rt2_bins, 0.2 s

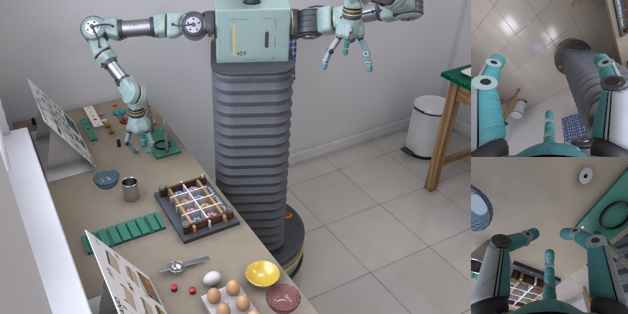R 208 -443 92, 1 0 -100, -46 89 -1, 40, tips 0 -28 147, 24 14 146, -24 14 146. L 358 288 506, 0 0 -100, 34 -94 0, 142, tips 0 82 147, 71 -41 147, -71 -41 147. Base. Camera 1908 -127 1200, -83 3 -56, 4 100 -1

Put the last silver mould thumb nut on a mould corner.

0 91 112 124 128 128 169 183 128 128 128 128 128 128 128 128 128 128 128 128 128 128 128 0 128 128 128 128 128 128 128 128 128 128 128 128
